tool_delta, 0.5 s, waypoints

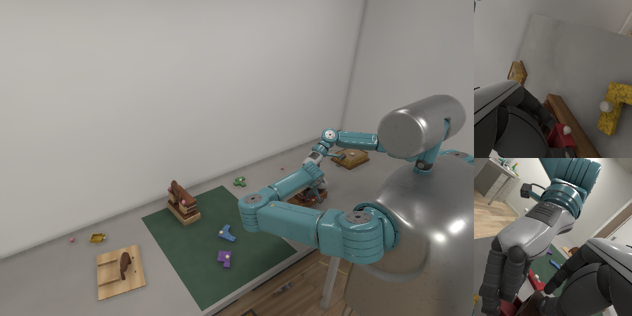R 281 734 1024, -26 93 -27, -65 -37 -66, 0, tips 15 36 125, 16 58 125, 6 44 74. L 308 779 999, -24 92 32, -82 -1 -58, 17, tips 17 -24 124, 15 -67 125, 6 -45 62. Base. Camera 844, 0 51 86, 100 -1 0

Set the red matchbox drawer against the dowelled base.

R499497504500500500509t499491501i500501501m500500501 L491501505500500500485t498484496i502517495m500500500
